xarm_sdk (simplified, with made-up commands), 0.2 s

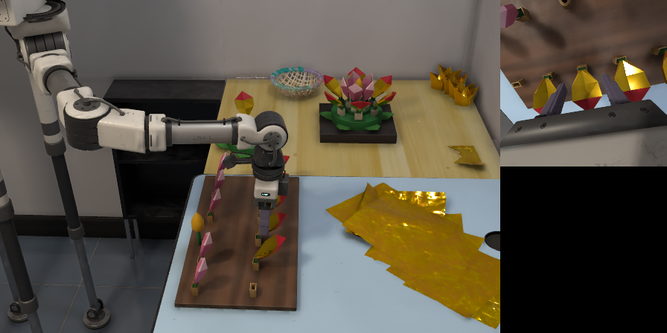R 802 -216 80, -6 -1 -100, -10 100 0, 66. Base. Camera 999 -1337 942, -17 83 -54, 98 18 -3
arm.set_servo_cartesian([802.5, -216.5, 80.4, -179.8, -3.4, -174.5])
arm.set_gripper_position(512)
base.move(0.0, 0.0, 0.0)

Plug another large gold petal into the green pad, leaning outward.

arm.set_servo_cartesian([802.4, -216.4, 68.4, -179.7, -3.3, -174.5])
arm.set_gripper_position(482)
base.move(-0.2, 0.1, 0.0)
